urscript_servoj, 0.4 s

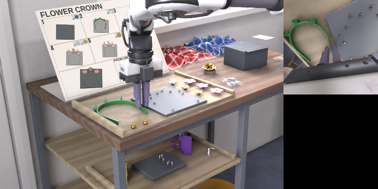R joints -62 99 109 108 88 70 -24, 705 91 36, 0 2 -100, -36 -93 -1, 11. Torso joints 622. Camera 6 875 469, 62 -70 -36, -76 -65 -4
servoj([-1.0738, 1.7239, 1.9056, 1.8857, 1.5350, 1.2175, -0.4110])
rq_move(229)
set_torso([0.622])

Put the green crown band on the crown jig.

servoj([-1.0680, 1.7082, 1.9241, 1.8788, 1.5547, 1.2044, -0.4147])
